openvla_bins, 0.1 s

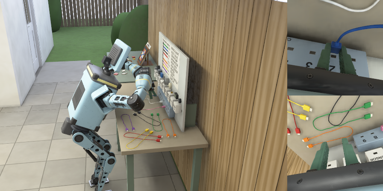R 59 7 2217, 21 89 41, -2 -41 91, 30. L 109 -10 2727, 48 76 43, -15 -41 90, 19. Base. Camera 1160, 0 -91 -41

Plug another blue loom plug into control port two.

128 128 128 128 128 128 69 130 128 129 128 128 128 0 128 128 128
